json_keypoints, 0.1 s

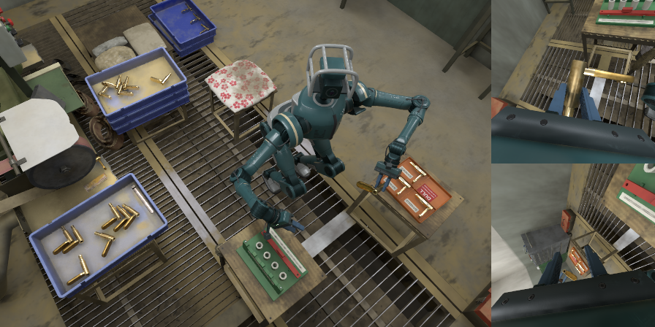R 477 -443 873, 58 59 -56, -37 -42 -83, 44. L 495 66 771, 43 -54 -72, -90 -26 -35, 27. Base. Camera 720 -884 2259, -40 26 -88, 51 86 2
{"right": {"points": [406.4, -513.5, 940.0, 488.2, -429.4, 899.4, 464.9, -456.4, 846.6]}, "left": {"points": [442.9, 131.1, 857.4, 474.0, 60.2, 762.8, 516.0, 72.5, 778.9]}, "base": [0.0, 0.0, 0.000]}

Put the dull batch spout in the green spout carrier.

{"right": {"points": [439.6, -477.7, 920.4, 511.3, -381.6, 888.5, 484.8, -401.0, 833.9]}, "left": {"points": [442.6, 131.9, 858.6, 485.5, 63.9, 768.9, 503.8, 69.3, 775.9]}, "base": [-0.2, -0.1, 0.000]}
